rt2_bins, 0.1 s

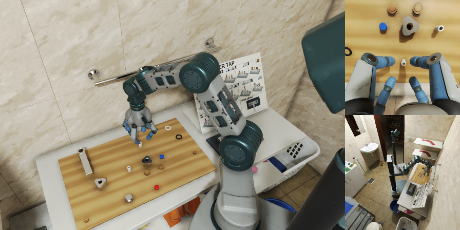R 539 -179 86, -1 0 -100, 98 21 -1, 53, tips 0 -36 157, 36 0 157, 0 36 157, -36 0 158. Base. Camera 55 463 916, 34 -66 -67, -88 -47 2

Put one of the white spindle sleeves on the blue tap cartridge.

0 129 128 125 128 128 128 170 128 128 128 128 128 128 128 128 128 128 128 128 128 128 128
